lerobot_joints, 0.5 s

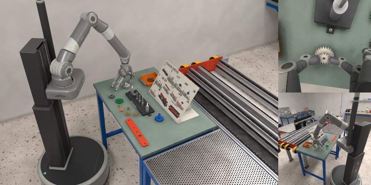R joints -65 47 -26 108 27 38 145, 433 361 30, 0 0 -100, -76 -65 0, 26, tips 0 -27 158, 30 116 164, 0 22 160, -30 115 165. Torso joints 798. Base. Camera 704 -1501 1352, -7 80 -60, 100 9 0
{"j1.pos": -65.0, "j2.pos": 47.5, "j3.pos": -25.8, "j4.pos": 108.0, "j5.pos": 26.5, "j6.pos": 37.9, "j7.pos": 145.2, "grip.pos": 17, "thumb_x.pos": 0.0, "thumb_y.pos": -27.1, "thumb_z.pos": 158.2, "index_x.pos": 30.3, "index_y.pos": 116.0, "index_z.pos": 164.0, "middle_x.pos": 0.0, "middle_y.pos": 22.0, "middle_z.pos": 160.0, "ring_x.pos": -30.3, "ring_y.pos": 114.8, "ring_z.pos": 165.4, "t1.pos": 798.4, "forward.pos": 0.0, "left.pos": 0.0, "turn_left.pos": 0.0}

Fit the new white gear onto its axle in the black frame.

{"j1.pos": -65.5, "j2.pos": 38.5, "j3.pos": -32.3, "j4.pos": 110.3, "j5.pos": 18.7, "j6.pos": 46.6, "j7.pos": 143.6, "grip.pos": 7, "thumb_x.pos": 0.0, "thumb_y.pos": -20.0, "thumb_z.pos": 155.2, "index_x.pos": 30.3, "index_y.pos": 100.9, "index_z.pos": 174.0, "middle_x.pos": 0.0, "middle_y.pos": 12.0, "middle_z.pos": 156.1, "ring_x.pos": -30.3, "ring_y.pos": 103.9, "ring_z.pos": 172.0, "t1.pos": 798.4, "forward.pos": 0.0, "left.pos": 0.0, "turn_left.pos": 0.0}
